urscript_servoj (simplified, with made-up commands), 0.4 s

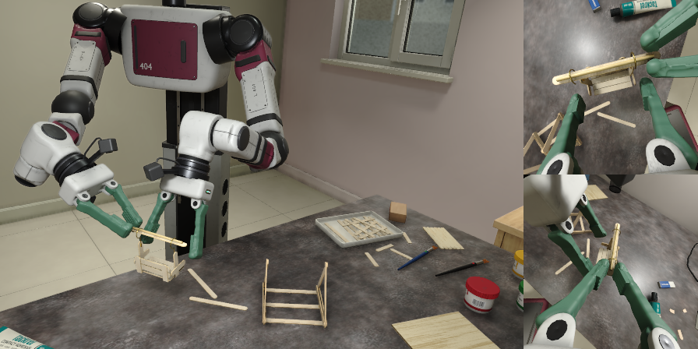R joints 50 -8 35 -123 61 -80, 544 147 162, 15 83 -54, 98 -18 -1, 8. L joints 23 23 96 -154 90 0, 520 213 125, 46 -8 -88, -17 -99 1, 88. Torso joints 779. Camera 1098 502 503, -91 -21 -35, -25 97 6
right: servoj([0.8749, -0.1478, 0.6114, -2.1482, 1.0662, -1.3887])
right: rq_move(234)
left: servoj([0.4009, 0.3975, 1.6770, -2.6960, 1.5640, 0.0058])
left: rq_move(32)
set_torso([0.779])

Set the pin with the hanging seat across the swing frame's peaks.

right: servoj([0.8769, -0.1470, 0.6069, -2.1459, 1.0646, -1.3908])
right: rq_move(255)
left: servoj([0.4908, 0.4918, 1.7552, -2.5806, 1.7495, 0.2053])
